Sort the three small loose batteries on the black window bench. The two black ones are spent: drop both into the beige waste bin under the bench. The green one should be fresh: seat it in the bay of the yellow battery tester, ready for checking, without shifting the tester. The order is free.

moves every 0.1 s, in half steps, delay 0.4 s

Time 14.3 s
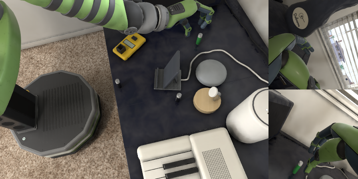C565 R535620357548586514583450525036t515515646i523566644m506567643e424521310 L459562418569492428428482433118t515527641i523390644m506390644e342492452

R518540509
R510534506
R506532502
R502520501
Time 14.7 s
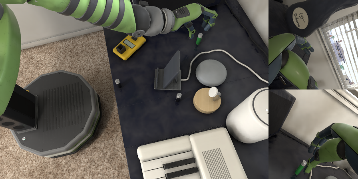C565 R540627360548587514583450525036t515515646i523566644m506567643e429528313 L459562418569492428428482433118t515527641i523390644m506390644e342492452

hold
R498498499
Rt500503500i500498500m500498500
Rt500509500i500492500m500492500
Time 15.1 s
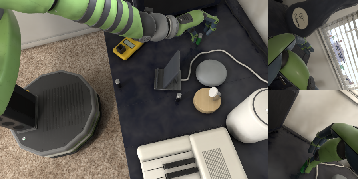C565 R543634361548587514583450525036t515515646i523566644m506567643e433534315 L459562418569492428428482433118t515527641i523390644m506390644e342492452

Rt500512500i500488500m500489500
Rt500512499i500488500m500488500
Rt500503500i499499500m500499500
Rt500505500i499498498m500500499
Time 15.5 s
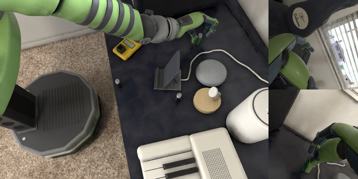C565 R543635361548587514583450525033t515517647i524565644m506566643e433535315 L459562418569492428428482433118t515527641i523390644m506390644e342492452

Rt500507500i499496497m500499498
Rt500510500i499493498m500496499
Rt500505500i500497500m500497500
hold
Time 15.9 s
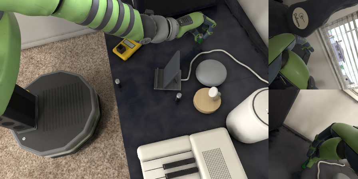C565 R543635361548587514583450525013t515528646i523555644m506556644e433535315 L459562418569492428428482433118t515527641i523390644m506390644e342492452

hold
R488482498t501505500i499497499m500496499
R475466497
R446452494499498502500
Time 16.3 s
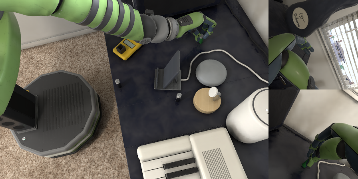C565 R543635361548587514583450525009t515531647i523553643m506556644e433535315 L459562418569492428428482433118t515527641i523390644m506390644e342492452

R419454492
R395458489499496504500
R382464489498498506500t500506500i499496499
R377468485498498506500t500507500
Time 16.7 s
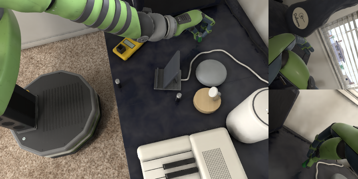C565 R541632361548586514583450525008t515530647i523553643m506555644e432532314 L459562418569492428428482433118t515527641i523390644m506390644e342492452

R377470487497498507500t500509499
R375476486496496509500i499496498m500496498
R374480488496496511500
R372488487496498511500
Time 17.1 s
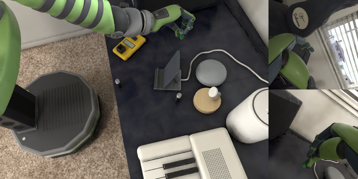C565 R522625359546588515583452527008t515530647i523552643m506555644e422519311 L459562418569492428428482433118t515527641i523390644m506390644e342492452

R376492488493498512500
R383498487493498512500
R393502489494498515500
R414504490495500513500
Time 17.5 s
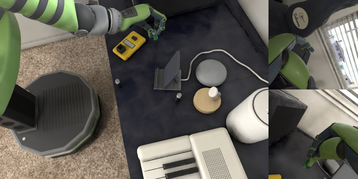C565 R499621357541590514585456529008t515531646i522552643m506555644e411507307 L459562418569492428428482433118t515527641i523390644m506390644e342492452

R436504494496500509500
R465502497
R484500498t500505500i500497499m500497498
R496500499499500502500
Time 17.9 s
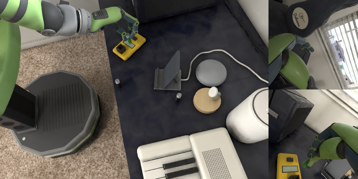C565 R478621356534593511588464532008t515531646i522552643m506555644e400499304 L459562418569492428428482433118t515527641i523390644m506390644e343492452

hold
R498498499
hold
R497500501496500499500
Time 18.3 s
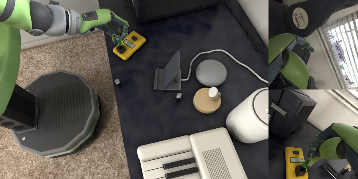C565 R472621355532594510589467532008t515531646i523552643m506555643e396497303 L459562418569492428428482433118t515527641i523390644m506390644e343492452

R499504504490500498500
R498506506486500497500
R498506506486500497500
R497506501
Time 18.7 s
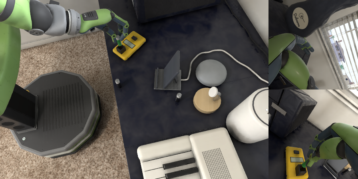C565 R472621355531595510589467532008t515530646i523552643m506556643e396497303 L459562418569492428428482433118t515527641i523390644m506390644e343492452

R497506501
R499508497
R498510499
R498510499
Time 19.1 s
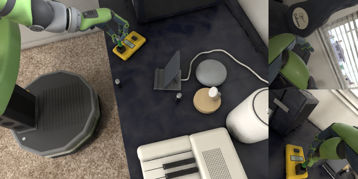C565 R472623356533595502588469535008t515530646i523552643m506556643e396497308 L459562418569492428428482433118t515527641i523390644m506390644e343492452

R498510499
R498498499t501507500m500496498
hold
Rm500495498
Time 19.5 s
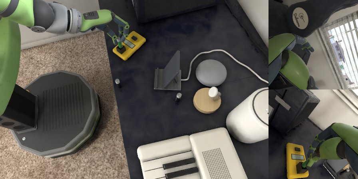C565 R472624356533594502588469535008t515531646i523552643m506555643e397498309 L459562418569492428428482433118t515527641i523390644m506390644e343492452

hold
hold
hold
R499492497
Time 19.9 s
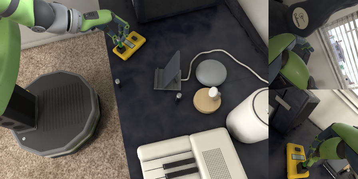C565 R472624356533594502588469535008t516531646i523551643m506556643e397498309 L459562418569492428428482433118t515527641i523390644m506390644e343492452

R499488497
hold
R498494499
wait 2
R496498500497500501500
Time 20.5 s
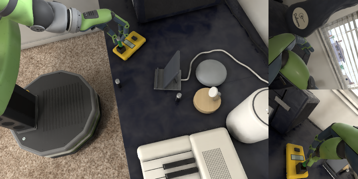C565 R472623356533594502588469535008t516531646i523551643m506556643e396498309 L459562418569492428428482433118t515527641i523390644m506390644e343492452

R492500503494500500500
R490500503492500499500
R493500502
R496502499
R498508499
R498510499
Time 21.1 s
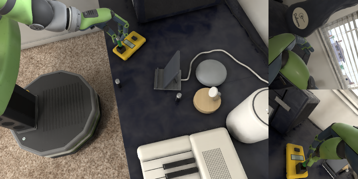C565 R472623356532595500589470535008t516531646i523551643m506556643e396497310 L459562418569492428428482433118t515527641i523390644m506390644e343492452

R498512499
R498510499
R498512499t500507500
R498498499t500508500i499497499m500494498
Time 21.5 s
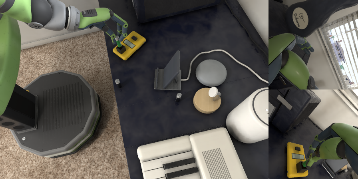C565 R471624356533594498588470536008t516531646i523551643m506556643e396497311 L459562418569492428428482433118t515527641i523390644m506390644e343492452

R499492497
R499490497
hold
hold
